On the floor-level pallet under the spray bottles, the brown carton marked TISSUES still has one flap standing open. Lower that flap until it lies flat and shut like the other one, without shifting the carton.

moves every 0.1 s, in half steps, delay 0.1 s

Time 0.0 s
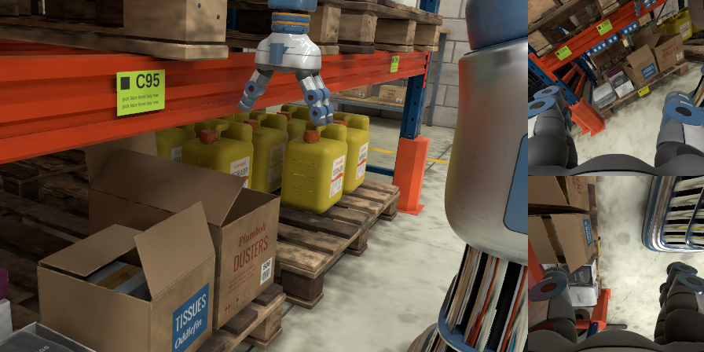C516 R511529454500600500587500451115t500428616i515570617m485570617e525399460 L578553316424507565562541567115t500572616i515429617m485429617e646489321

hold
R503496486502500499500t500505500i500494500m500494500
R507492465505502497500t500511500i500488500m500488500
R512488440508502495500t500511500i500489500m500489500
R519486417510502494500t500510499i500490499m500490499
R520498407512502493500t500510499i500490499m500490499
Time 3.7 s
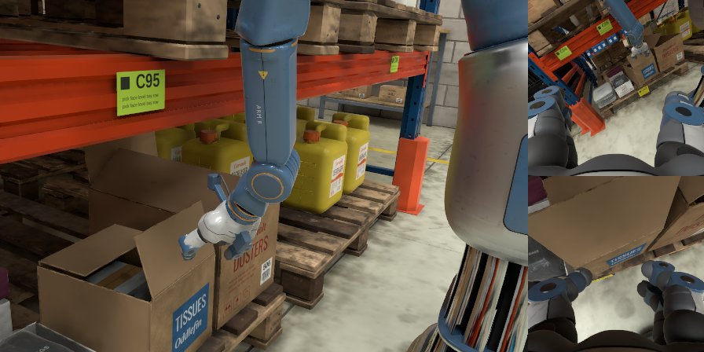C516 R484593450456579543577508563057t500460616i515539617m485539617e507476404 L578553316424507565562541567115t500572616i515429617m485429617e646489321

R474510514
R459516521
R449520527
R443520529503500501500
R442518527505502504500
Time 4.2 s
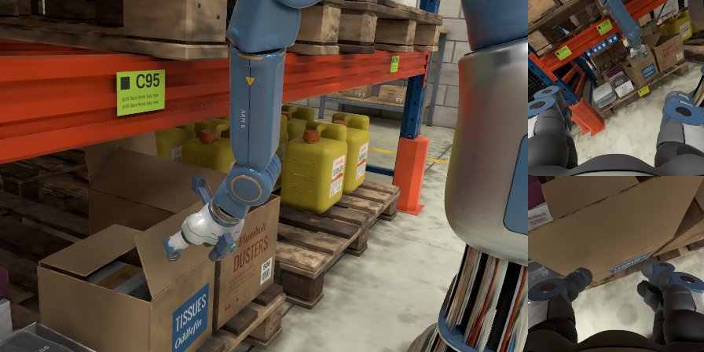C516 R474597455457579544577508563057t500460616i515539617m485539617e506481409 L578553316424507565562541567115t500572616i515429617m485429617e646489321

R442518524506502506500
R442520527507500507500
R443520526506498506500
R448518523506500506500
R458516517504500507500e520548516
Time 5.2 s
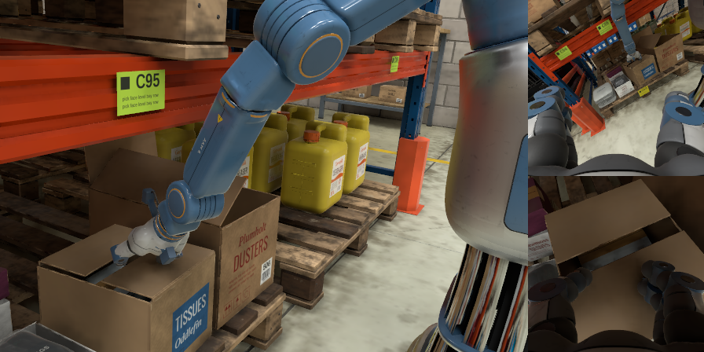C516 R451606465451571551577508563057t500460616i515539617m490538616e512501418 L578553316424507565562541567115t500572616i515429617m485429617e646489321

Rm492501502
Rm491502502
Rm490503502
R508496497t500494500i500506500m489509502
R519474493t500488500i500511500m489517501e500474458
R542458483t500484500i500516500m490525499e490448450
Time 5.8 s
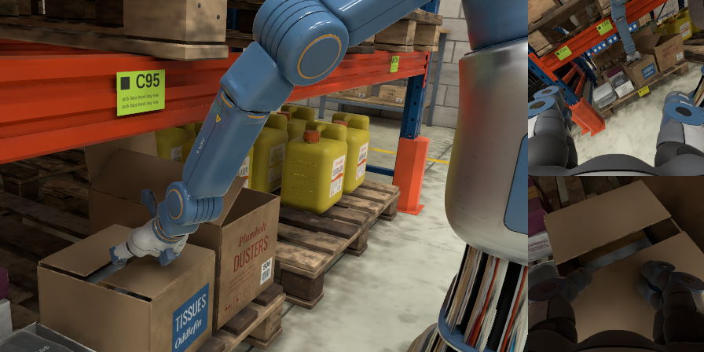C516 R452605465451571551577508563061t500457616i515541618m487540618e512499414 L578553316424507565562541567115t500572616i515429617m485429617e646489321

R563452472t500482500i500519500m498523498e487430449
R581460463t500481500i500517500m503518499
R590472460t500483499i500514500m504513499
R593482461m503507500
R589488461i500507499
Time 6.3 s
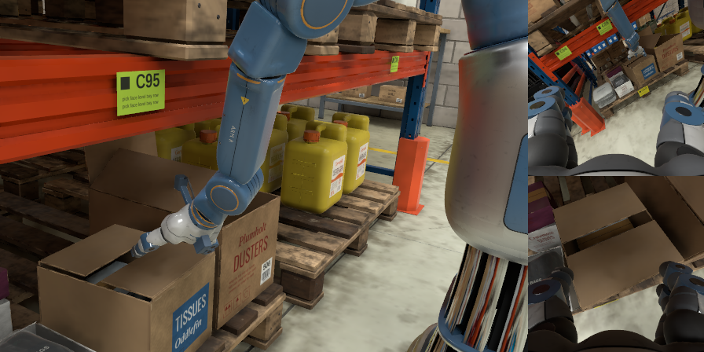C516 R472595456450571550577509563114t500431616i515565618m484569617e512484400 L578553316424507565562541567115t500572616i515429617m485429617e646489321

R574494468
R554498478
R532500487
R514500496
hold
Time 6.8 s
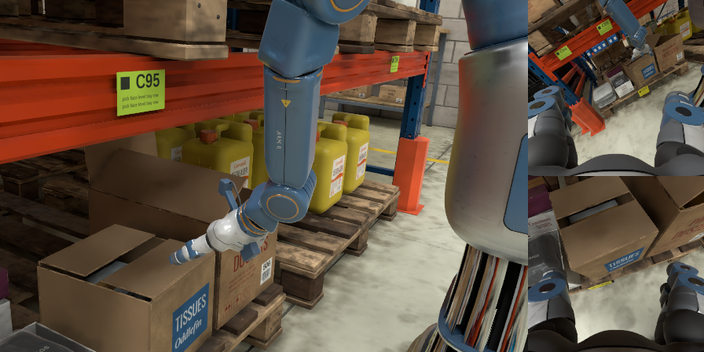C516 R487593449450571550577509563115t500428615i515570617m485571617e515483394 L578553316424507565562541567115t500572616i515429617m485429617e646489321

hold
hold
hold
hold
hold
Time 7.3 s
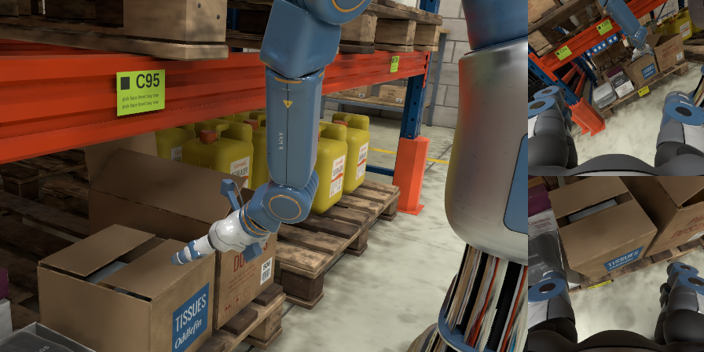C516 R487593449450571550577509563115t500428615i515570617m485571617e515483394 L578553316424507565562541567115t500572616i515429617m485429617e646489321

hold
hold
hold
hold
hold
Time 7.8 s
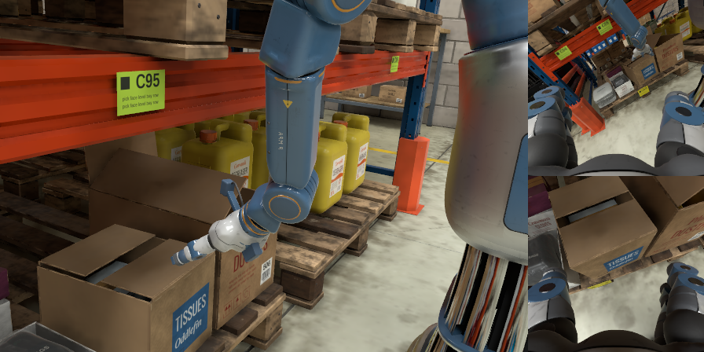C516 R487593449450571550577509563115t500428616i515570617m485571617e515483394 L578553316424507565562541567115t500572616i515429617m485429617e646489321

done
